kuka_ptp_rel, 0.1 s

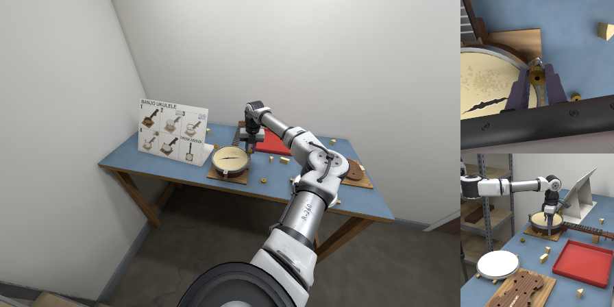R joints 40 95 -91 72 -85 90 -149, 861 -38 90, 0 0 -100, 3 -100 0, 22. Torso joints 659. Base. Camera 254 8 598, 75 7 -66, 9 -100 0

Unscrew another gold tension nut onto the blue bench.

PTP_REL {A1 0.01, A2 -0.02, A3 0.01, A4 -0.02, A5 0.01, A6 0.00, A7 -0.10}
GRIP(32.3)
